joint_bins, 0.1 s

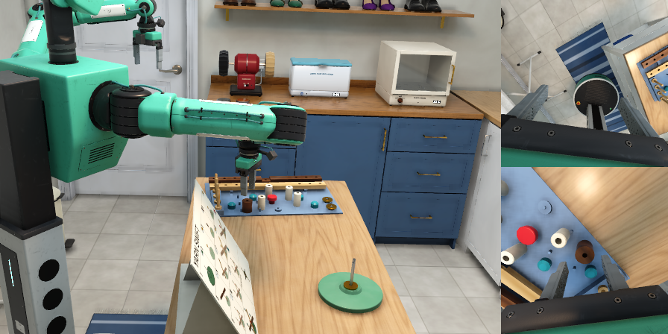R joints 87 59 -108 112 -99 71 -47, 501 -296 90, 0 0 -100, -98 -21 0, 52. L joints 121 43 -103 96 -67 97 -129, 568 251 431, 0 0 -100, 0 -100 0, 110. Torso joints 729. Base. Camera -814 -1265 818, 75 55 -37, 60 -80 4

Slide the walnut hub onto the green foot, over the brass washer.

126 127 128 127 127 126 128 121 128 128 128 128 128 128 128 255 128 128 128 128
